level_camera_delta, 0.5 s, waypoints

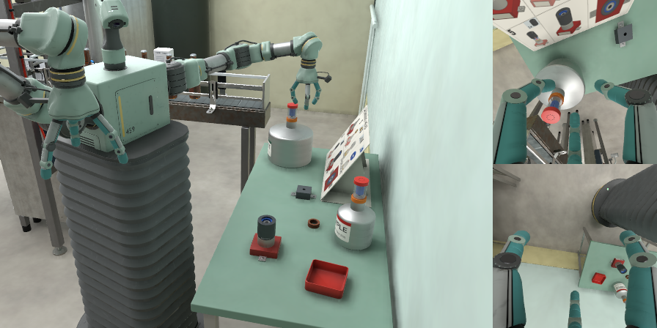R -323 398 794, 0 100 0, 54 0 84, 142, tips 0 -82 147, 71 41 147, -71 41 147. L 250 612 1735, 0 100 0, -4 0 -100, 69, tips 0 43 147, 37 -21 147, -37 -21 146. Base. Camera 1680, 1 46 89, 100 -1 0

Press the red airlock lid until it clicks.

R499500501 L512497470500500500501t500500500i501500500m500500500 B500500500
